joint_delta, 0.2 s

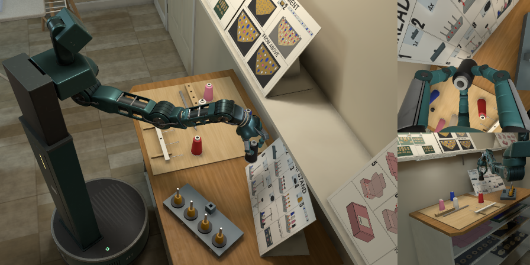R joints 63 82 42 23 -72 153, 447 -599 234, 19 -20 -96, -81 52 -27, 34, tips 0 -25 151, 22 13 152, -22 13 152. Torso joints 500. Base. Camera -442 -1184 1440, 48 48 -74, 74 -68 4

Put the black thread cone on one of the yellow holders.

R500500502500499500485t500513495i481491491m519489490 B500500499
